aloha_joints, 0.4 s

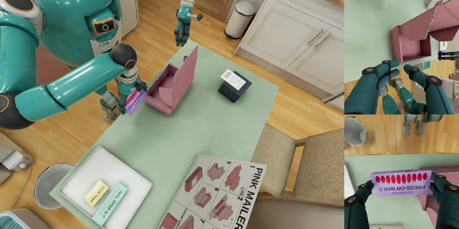R joints 80 65 -53 120 -92 97 160, 418 -185 124, 0 0 -100, -2 100 0, 115, tips 0 -67 146, 12 65 147, -12 65 147. L joints 74 94 -58 131 -76 44 -43, 418 177 165, 24 -57 -78, -13 -82 56, 8, tips 0 13 146, 12 -12 146, -12 -12 146. Torso joints 445. Base. Camera 684 -423 717, -15 41 -90, 84 53 10
[1.286, 1.649, -1.010, 2.278, -1.318, 0.760, -0.743, 0.06, 0.000, 0.013, 0.146, 0.012, -0.012, 0.146, -0.012, -0.012, 0.146, 1.402, 1.126, -0.926, 2.089, -1.608, 1.700, 2.797, 0.91, 0.000, -0.067, 0.146, 0.012, 0.065, 0.147, -0.012, 0.065, 0.147, 0.445, 0.000, 0.000, 0.000]

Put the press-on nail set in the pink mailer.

[1.285, 1.649, -1.009, 2.278, -1.317, 0.759, -0.745, 0.06, 0.000, 0.013, 0.145, 0.012, -0.012, 0.146, -0.012, -0.012, 0.147, 1.525, 0.835, -1.001, 1.973, -1.657, 1.751, 2.969, 0.79, 0.000, -0.053, 0.149, 0.012, 0.055, 0.149, -0.012, 0.054, 0.149, 0.445, 0.000, 0.000, 0.000]
